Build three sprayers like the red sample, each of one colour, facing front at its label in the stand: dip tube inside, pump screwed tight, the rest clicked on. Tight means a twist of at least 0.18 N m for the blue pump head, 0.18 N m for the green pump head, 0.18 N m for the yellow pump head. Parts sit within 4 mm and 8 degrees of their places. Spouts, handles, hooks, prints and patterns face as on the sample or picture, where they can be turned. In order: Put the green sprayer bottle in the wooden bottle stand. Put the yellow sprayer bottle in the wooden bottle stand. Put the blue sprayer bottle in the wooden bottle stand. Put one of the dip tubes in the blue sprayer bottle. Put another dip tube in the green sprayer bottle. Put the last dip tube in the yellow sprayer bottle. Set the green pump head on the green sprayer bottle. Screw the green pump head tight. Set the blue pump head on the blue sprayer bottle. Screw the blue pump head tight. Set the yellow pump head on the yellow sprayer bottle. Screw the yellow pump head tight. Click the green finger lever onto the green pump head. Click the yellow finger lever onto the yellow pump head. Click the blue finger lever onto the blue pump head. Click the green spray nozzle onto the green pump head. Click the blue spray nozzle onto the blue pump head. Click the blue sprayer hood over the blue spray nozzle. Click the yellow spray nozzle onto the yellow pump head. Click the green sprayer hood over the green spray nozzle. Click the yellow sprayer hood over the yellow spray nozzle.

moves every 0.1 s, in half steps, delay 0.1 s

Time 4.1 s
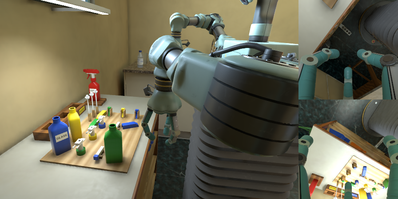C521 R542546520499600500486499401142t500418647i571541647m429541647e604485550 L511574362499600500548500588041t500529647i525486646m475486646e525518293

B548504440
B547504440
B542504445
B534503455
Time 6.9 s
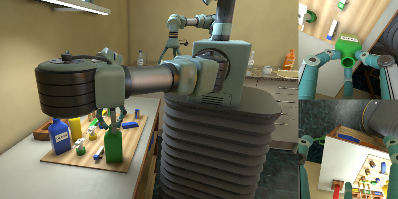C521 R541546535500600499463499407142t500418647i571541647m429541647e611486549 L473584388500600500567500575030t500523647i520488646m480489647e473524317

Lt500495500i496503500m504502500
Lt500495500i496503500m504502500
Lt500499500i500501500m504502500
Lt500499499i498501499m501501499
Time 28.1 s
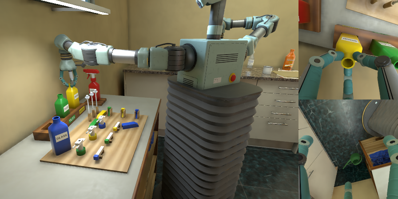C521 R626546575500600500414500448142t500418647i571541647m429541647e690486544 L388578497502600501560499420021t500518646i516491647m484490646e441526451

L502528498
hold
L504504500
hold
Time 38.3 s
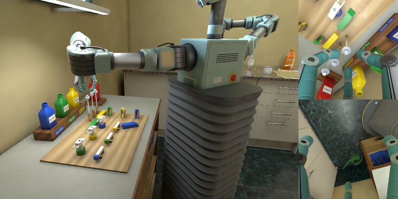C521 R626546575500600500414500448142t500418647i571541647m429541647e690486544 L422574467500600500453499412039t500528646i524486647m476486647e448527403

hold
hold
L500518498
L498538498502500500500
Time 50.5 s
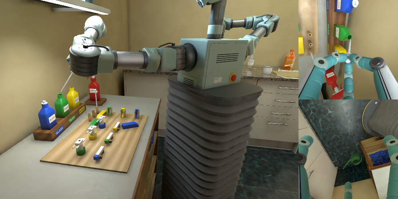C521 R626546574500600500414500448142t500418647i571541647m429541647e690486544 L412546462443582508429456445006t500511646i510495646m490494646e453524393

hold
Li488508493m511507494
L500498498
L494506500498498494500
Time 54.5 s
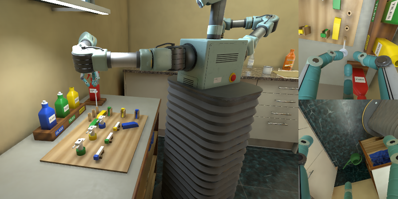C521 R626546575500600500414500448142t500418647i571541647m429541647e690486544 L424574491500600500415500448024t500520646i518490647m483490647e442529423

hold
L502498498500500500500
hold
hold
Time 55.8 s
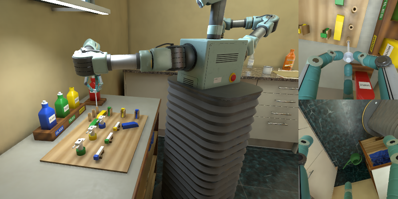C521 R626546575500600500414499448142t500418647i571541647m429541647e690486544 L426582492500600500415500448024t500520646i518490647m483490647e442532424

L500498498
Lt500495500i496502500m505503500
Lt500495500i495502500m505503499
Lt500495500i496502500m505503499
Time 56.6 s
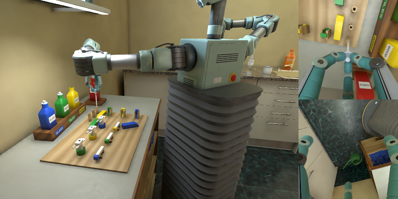C521 R626546575499600500414499448142t500418647i571541647m429541647e690486544 L426582492500600500415500448010t500512647i513493648m490494648e442532424

Lt500490494i485508491m514508491
L502482498
L502454498
L502426498
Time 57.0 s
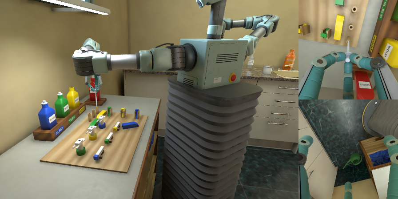C521 R626546575500600500414500448142t500418647i571541647m429541647e690486544 L426579492500600500415500448009t500511646i513493647m490494647e442531424

L502412500500500502500
L498412500500500510500
L490418500502500522500
L484432498504500532500
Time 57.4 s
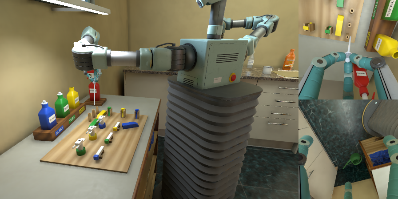C521 R626546575500600500414500448142t500418647i571541647m429541647e690486544 L425563492494600501415496448009t500511646i512493647m490494647e441525426

L480446498506500536500
R502498498 L480456498506500538500
L480460500506500538500e504480488
L480462500504500540500
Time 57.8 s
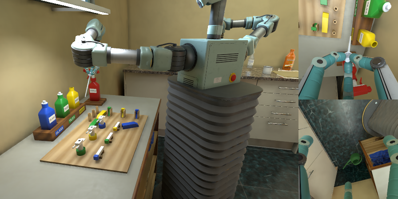C521 R626546575500600500414500448142t500418647i571541647m429541647e690486544 L420554493471595505418478447009t500511646i512493647m490494647e442521423

L480462500504500540500
L480464500504500538500e502486494
L482466500506500534500e502488494
L486474498504500526500e502488494
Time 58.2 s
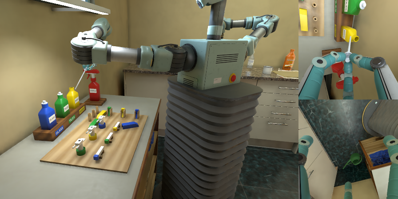C521 R626546575500600500414500448142t500418647i571541647m429541647e690485544 L415547493448585508426460446009t500511646i512493647m490494647e443518421

L494486498
hold
hold
hold
L494506500504502494500
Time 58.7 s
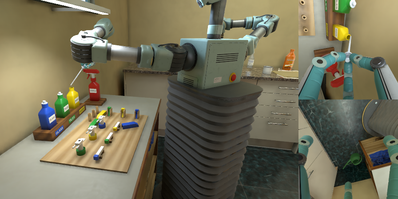C521 R626546575500600500414499448142t500418647i571541647m429541647e690486544 L414546493443582508429456446009t500511646i512493647m490494647e443518421

L484514500506504486500
L472520500504504482500
L462522502502502482500
L450518507498502474500
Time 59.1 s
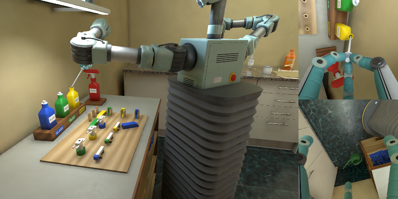C521 R626546575499600500414499448142t500418647i571541647m429541647e690486544 L412549493449585511425462446009t500511646i512493647m490494647e443519420

L438516509496500466500
L434514509496500460500
L438518507496500460500
L442522507494500460500
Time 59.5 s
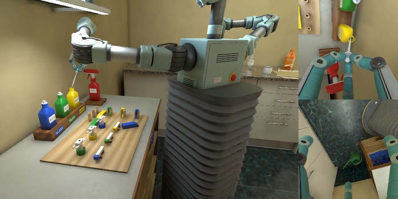C521 R626546575500600500414499448142t500418647i571541647m429541647e690486544 L400553495471595509417480447009t500511646i512493647m490494647e441518429

L448528505494500462500
L458536504496500466500
L468544502498500472500
L474548502496500476500
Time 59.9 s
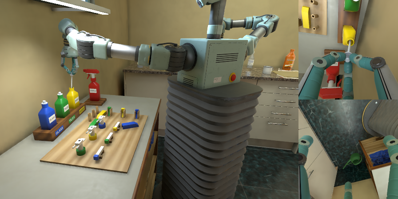C521 R626546575500600500414500448142t500418647i571541647m429541647e690486544 L391560497496600506415499448009t500511646i512493647m490494647e441517446

L482558500498500482500
L490572498498498490500
L496572496
L500554496
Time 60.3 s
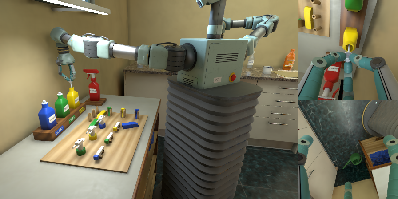C521 R626546575500600500414499448142t500418647i571541647m429541647e690486544 L388570497507600504415508448009t500511646i512493647m490494647e442520455

L502530496
hold
hold
L504498498500500500500
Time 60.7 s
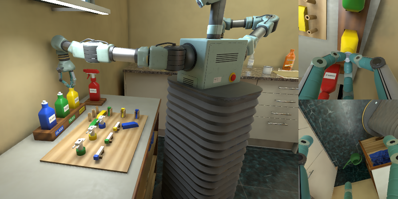C521 R626546575500600500414500448142t500418647i571541647m429541647e690486544 L387578497507600504415508448009t500511646i512493647m490494647e442524455

hold
hold
L502496498t500492496i486508492m513508492
L502494498t500502499i496502496m503502496
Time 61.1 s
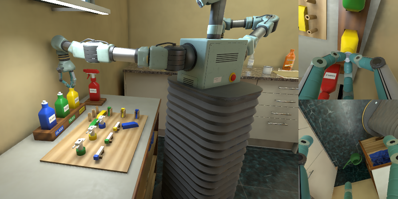C521 R626546575500600500414499448142t500418647i571541647m429541647e690486544 L387578497507600504415508448009t500511646i512493647m490494647e442524455

L504492498t500520502i513492500m485491500
L506488496t500530501i524486500m474485500
L514466482500494500500t500526500i524486501m474485501
L522448466500484500500t500514499m484491500
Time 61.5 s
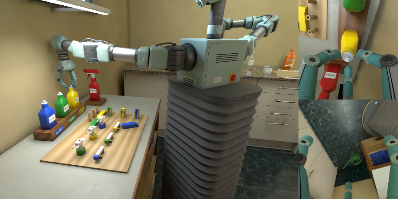C521 R626546575500600500414500448142t500418647i571541647m429541647e690486544 L388576496507600503416508447057t500538647i531482647m469482647e442523453

L535460440498474500500
L549490421496466500500
L557514405496460500500
L563524393498454500500
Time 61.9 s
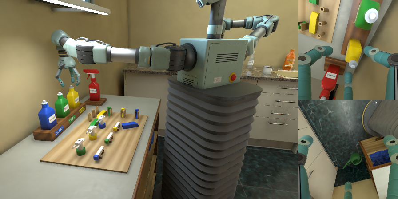C521 R626546575500600500414499448142t500418647i571541647m429541647e690486544 L394572485506600503426506433070t500543646i537478647m463479647e441522437

L565530383498450500500
L567532377496450500500
L565532377496450500500
L563534377496450500500
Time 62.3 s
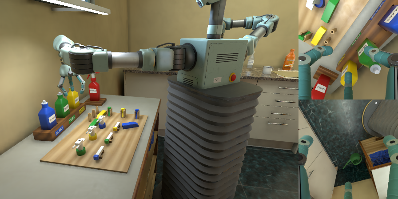C521 R626546574500600500414500448142t500418647i571541647m429541647e690486544 L407579461503600502454504411070t500543646i537478647m463479646e448527403

L559536375498450500500
L559538375498452500500e567494389
L557538375498452500500
L559538375498452500500
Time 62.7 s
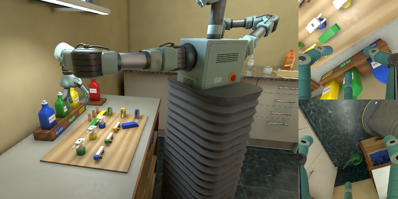C521 R626546575500600500414500448142t500418647i571541647m429541647e690486544 L417585440502600502481502402070t500543646i537478647m463479646e457525386

L557538375498452500500
L559538375498452500500e591502417
L557536377498454500500e593510425
L553534383498456502500e591514435
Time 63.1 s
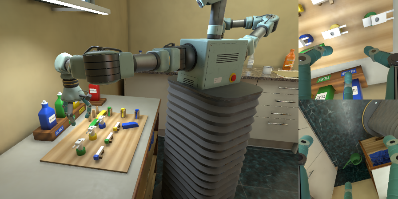C521 R626546575500600500414499448142t500418647i571541647m429541647e690486544 L429594413501600501516501401070t500543646i537478647m463479646e478526365

L547530399498462502500e579512449
L535522424498472502500
L523514452500482500500
L512506476
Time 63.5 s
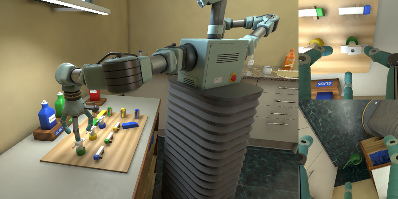C521 R626546574500600500414500448142t500418647i571541647m429541647e690485544 L435599398500600501536501407070t500543646i537478647m463479646e491527357

hold
hold
L500496500
L500498500
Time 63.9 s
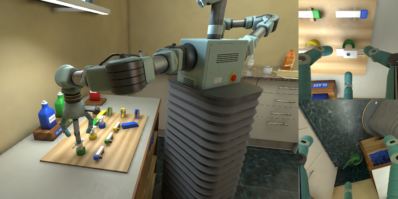C521 R626546575500600500414500448142t500418647i571541647m429541647e690485544 L436600397500600501537501407070t500543646i537478647m463479646e492527357

L502518498498500500500
L502546498
L502566498
L500572500
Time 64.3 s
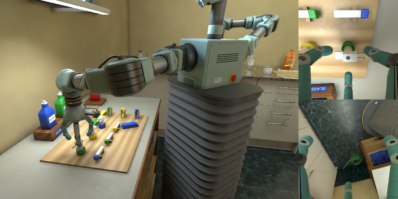C521 R626546575500600500414499448142t500418647i571541647m429541647e690485544 L436605397500600500537500407070t500543646i537478647m463479646e491529357

L502562500e492532506
L502548500e496530504
L502528498
L502510498500498502500
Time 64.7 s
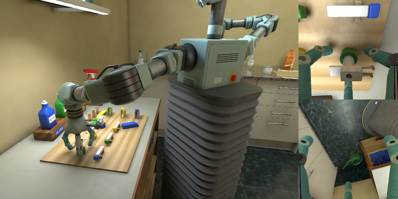C521 R626546575500600500414500448142t500418647i571541647m429541647e690486544 L436617397500600500537500407070t500543646i537478647m463479646e489535358

hold
hold
hold
Lt500495500i496503500m504502500
hold
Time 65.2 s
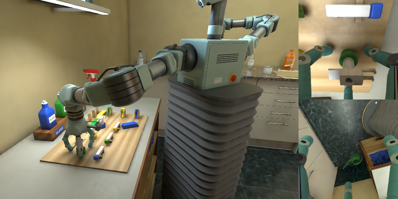C521 R626546575500600500414500448142t500418647i571541647m429541647e690486544 L436617397500600500538500407070t500543646i537478647m463479646e490536358

Lt500495500i496502500m504502500
Lt500495500i495502500m504502500
Lt500495500i495502500m504502500
Lt500496500i496503500m504502500
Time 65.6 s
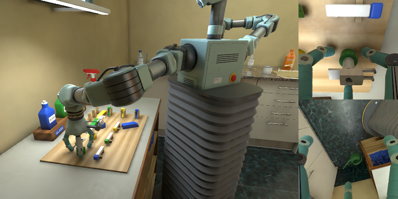C521 R626546575500600500414500448142t500418647i571541647m429541647e690486544 L436617397500600500538500407059t500537646i533481647m467481647e490536358

Lt500496500i496503500m504502500
Lt500496500i496503500m504502500
Lt500496500i496502500m504502500
Lt500496500i496502500m504503500
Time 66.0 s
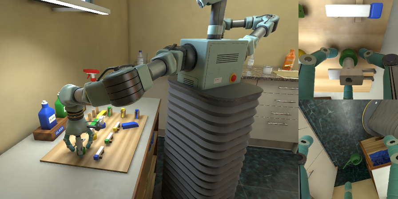C521 R626546575500600500414500448142t500418647i571541647m429541647e690486544 L436617397500600500538500407048t500531646i527484647m472483647e490536358

Lt500496500i496502500m504503500
Lt500496500i496502500m504503500
Lt500496500i496502500m504502500
Lt500496500i496502500m504502500
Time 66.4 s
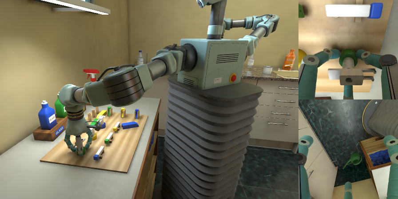C521 R626546575500600500414500448142t500418647i571541647m429541647e690486544 L436617397500600500538500407037t500526646i523487647m476487647e490536358

Lt500496500i496503500m504502500
Lt500499500i498502499m502501499
Lt500493497i491506495m509505496
Lt500488494i484510491m516509492
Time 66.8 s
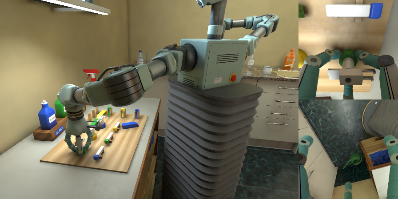C521 R626546575500600500414500448142t500418647i571541647m429541647e690486544 L436617397500600500538500407032t500524647i521488647m479488647e490536358

L500486500t500485493i481511490m519511490
L498452502
L490422510500498500500
L470404528500494500500m517510491
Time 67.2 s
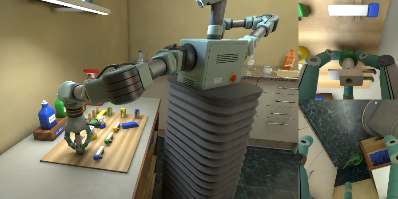C521 R626546575500600500414500448142t500418647i571541647m429541647e690486544 L435612397500600500538500407030t500523646i520489646m480489646e490534358

L449402547500488500500
L433404563500484500500e428478541
L425410573500482500500
L423418585500484500500
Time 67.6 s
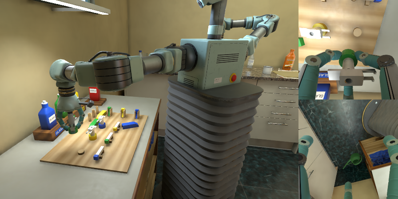C521 R626546575500600500414500448142t500418647i571541647m429541647e690485544 L423592408500600500546500411030t500523646i520489646m480489646e478527365

L425428593500484500500
L429436603500482500500
L429444609500482500500
L431452613500484500500
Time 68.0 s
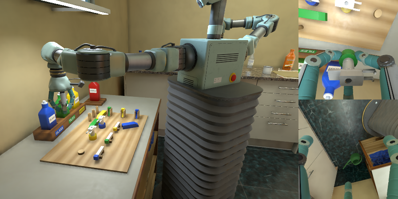C521 R626546575500600500414500448142t500418647i571541647m429541647e690486544 L409580427500600500556499417030t500523646i520489646m480489646e461524381

L431460615500484502500
L433464617500484502500
L433470617500486502500
Re498500502 L437474613500488502500e448500635
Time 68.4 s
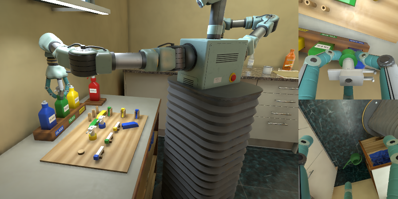C521 R626546575500600500414500448142t500418647i571541647m429541647e690486544 L397574447501600500563499423030t500523646i520489646m480489646e450526397

L443482599500490502500
L457484573
L475492544500496502500
L490494520
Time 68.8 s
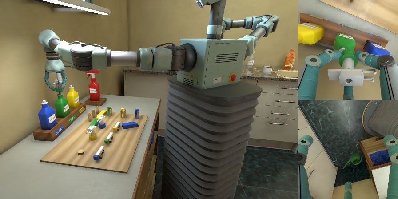C521 R626546575500600500414500448142t500418647i571541647m429541647e690486544 L387572464501600499568499426030t500523646i520489646m480489646e442526421

hold
hold
hold
L502508500500498500500
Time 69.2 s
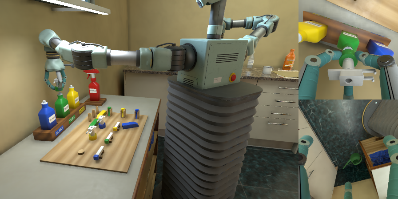C521 R626546574500600500414500448142t500418647i571541647m429541647e690486544 L386572466500600500568500427030t500523646i520489646m480489646e442525424

L502518500
L502528500
L504530500
L504526498500500500500
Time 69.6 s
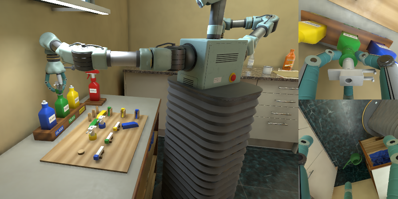C521 R626546575500600500414500448142t500418647i571541647m429541647e690486544 L386576466500600499569499427030t500523646i520489646m480489646e442527424

L504518498
L502508498
hold
L502502500
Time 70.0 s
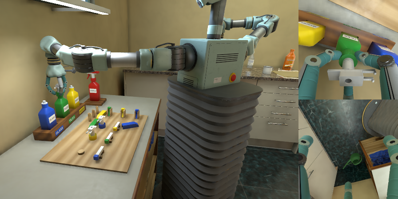C521 R626546575499600500414499448142t500418647i571541647m429541647e690486544 L386579466500600500569500427029t500523646i520488646m480489646e442528424

hold
hold
L502502498498520500500
L502502498498546500500t500487494i483511491m516509492
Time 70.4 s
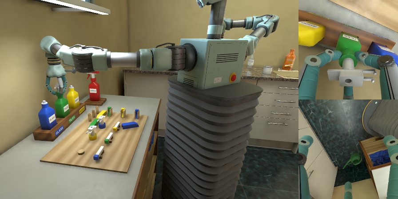C521 R626546575499600500414499448142t500418647i571541647m429541647e690486544 L386579466500600500568500427029t500523646i520488646m480489646e442528424

L504502498500582500500
L504502498500610500500t500488495i484511492m516508493
L504502498500626500500i485510492
L504504496498632500500
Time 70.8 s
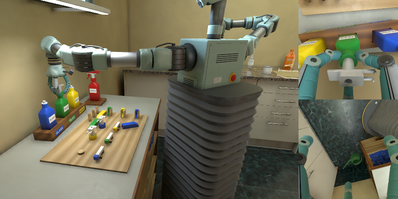C521 R626546575500600500414499448142t500418647i571541647m429541647e690486544 L386579466499600499520499402030t500523646i520488646m480489646e442528423

L504504496498632500500
L504504496500632500500
L502504496500632500500
L502504494500632500500
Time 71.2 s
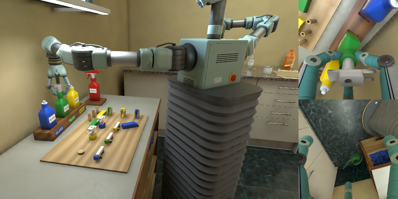C521 R626546575499600500414499448142t500418647i571541647m429541647e690486544 L386579466499600500432499427030t500523646i519488646m480489646e442526422

L502504494498632500500
L502504494498630500500
L500504494500632500500
L500504494500628500500
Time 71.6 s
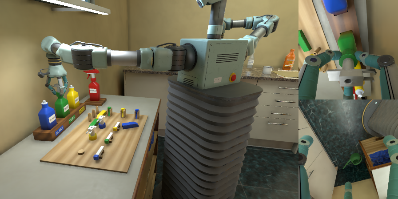C521 R626546575499600500414499448142t500418647i571541647m429541647e690486544 L386579466499600500400499492030t500523646i519488646m480489646e442526422

L500504494500612500500
L500504494500588500500
L500504496500552500500
hold
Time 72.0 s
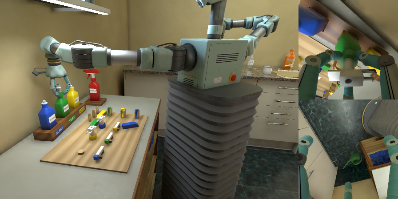C521 R626546575499600500414499448142t500418647i571541647m429541647e690486544 L386579465500600502417499555030t500523646i519488646m480489646e442525421

L502504496498506502500
hold
Li486510493m516507493
hold
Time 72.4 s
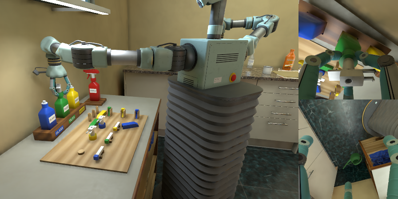C521 R626546575499600500414499448142t500418647i571541647m429541647e690486544 L386579466499600501420498560030t500523646i520489646m480489646e442525421

L500502496498498498500t500494498i493505497m508504497
L500498500498494498500t500501500i499500500m500501500
L500498502498476498500t500501500i501499500m499499500
L500498502498450498500t500502500i502498500m498499500
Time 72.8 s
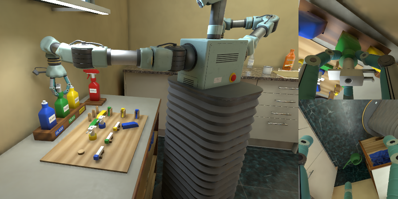C521 R626546575500600500414499448142t500418647i571541647m429541647e690486544 L386579466500600501417499555033t500525646i521488646m479488646e442525422

L502498500500418498500t500503500i503498500m497498500
L502496498500392500500t500503500
L502496498500376500500
L502496498500370500500i501499500m498499500
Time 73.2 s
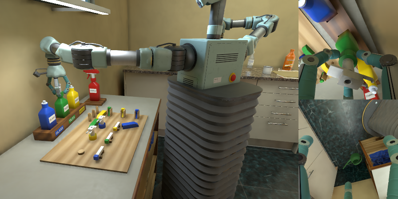C521 R626546575500600500414500448142t500418647i571541647m429541647e690486544 L386579466500600500400500506039t500528646i524486646m476487646e442525423

L504498500500368500500t500501500i501499500
L504496500500368500500i502499500
L504496500500368500500t500502500m499499500
L502496498500368500500
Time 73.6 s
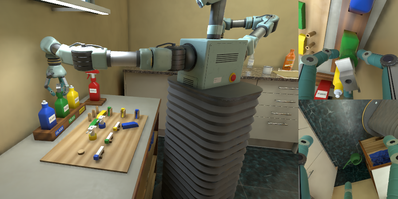C521 R626546575500600500414500448142t500418647i571541647m429541647e690486544 L386579466500600500438500421042t500529646i525485646m475486646e442527423

L502498498500368500500
L502498498500368500500
L502498500500368500500
L502496500500368498500
